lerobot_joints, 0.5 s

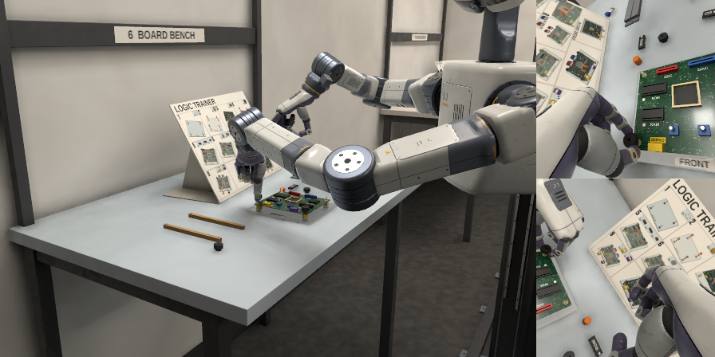R joints 63 76 -47 129 67 -83 49, 470 -310 163, 0 0 -100, 100 0 0, 29, tips 16 17 107, 16 78 108, 6 43 74, -10 40 66, -21 39 60. L joints 69 -1 -63 62 81 -74 -40, 566 -147 47, 0 1 -100, 6 100 1, 7, tips 15 -31 124, 16 -60 126, 7 -45 63, -10 -43 56, -22 -41 51. Torso joints 595. Base. Camera 573 1092 433, -3 -96 -27, -100 3 0
{"right_j1.pos": 62.8, "right_j2.pos": 76.4, "right_j3.pos": -47.0, "right_j4.pos": 129.4, "right_j5.pos": 67.5, "right_j6.pos": -82.5, "right_j7.pos": 49.1, "right_grip.pos": 30, "right_thumb_x.pos": 16.2, "right_thumb_y.pos": 16.6, "right_thumb_z.pos": 106.9, "right_index_x.pos": 15.9, "right_index_y.pos": 77.9, "right_index_z.pos": 107.7, "right_middle_x.pos": 6.2, "right_middle_y.pos": 43.2, "right_middle_z.pos": 74.4, "right_ring_x.pos": -10.1, "right_ring_y.pos": 40.3, "right_ring_z.pos": 66.2, "right_little_x.pos": -21.0, "right_little_y.pos": 39.1, "right_little_z.pos": 59.6, "left_j1.pos": 69.4, "left_j2.pos": -1.1, "left_j3.pos": -63.0, "left_j4.pos": 61.9, "left_j5.pos": 81.4, "left_j6.pos": -73.8, "left_j7.pos": -39.6, "left_grip.pos": 7, "left_thumb_x.pos": 15.1, "left_thumb_y.pos": -30.8, "left_thumb_z.pos": 124.1, "left_index_x.pos": 16.1, "left_index_y.pos": -60.2, "left_index_z.pos": 125.6, "left_middle_x.pos": 6.8, "left_middle_y.pos": -45.0, "left_middle_z.pos": 62.8, "left_ring_x.pos": -10.4, "left_ring_y.pos": -42.8, "left_ring_z.pos": 55.7, "left_little_x.pos": -21.7, "left_little_y.pos": -41.3, "left_little_z.pos": 51.0, "t1.pos": 595.1, "forward.pos": 0.0, "left.pos": 0.0, "turn_left.pos": 0.0}

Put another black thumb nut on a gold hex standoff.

{"right_j1.pos": 62.8, "right_j2.pos": 76.5, "right_j3.pos": -47.0, "right_j4.pos": 129.4, "right_j5.pos": 67.5, "right_j6.pos": -82.4, "right_j7.pos": 49.1, "right_grip.pos": 31, "right_thumb_x.pos": 15.3, "right_thumb_y.pos": 16.0, "right_thumb_z.pos": 106.5, "right_index_x.pos": 15.6, "right_index_y.pos": 77.8, "right_index_z.pos": 107.6, "right_middle_x.pos": 6.2, "right_middle_y.pos": 43.3, "right_middle_z.pos": 73.7, "right_ring_x.pos": -10.1, "right_ring_y.pos": 39.8, "right_ring_z.pos": 65.9, "right_little_x.pos": -20.7, "right_little_y.pos": 39.1, "right_little_z.pos": 59.6, "left_j1.pos": 68.5, "left_j2.pos": -1.0, "left_j3.pos": -63.3, "left_j4.pos": 61.7, "left_j5.pos": 80.9, "left_j6.pos": -73.1, "left_j7.pos": -40.1, "left_grip.pos": 0, "left_thumb_x.pos": 15.8, "left_thumb_y.pos": -41.6, "left_thumb_z.pos": 120.6, "left_index_x.pos": 17.6, "left_index_y.pos": -49.8, "left_index_z.pos": 122.1, "left_middle_x.pos": 6.7, "left_middle_y.pos": -44.5, "left_middle_z.pos": 63.0, "left_ring_x.pos": -10.7, "left_ring_y.pos": -43.2, "left_ring_z.pos": 55.5, "left_little_x.pos": -21.0, "left_little_y.pos": -40.8, "left_little_z.pos": 51.4, "t1.pos": 595.1, "forward.pos": 0.0, "left.pos": 0.0, "turn_left.pos": 0.0}
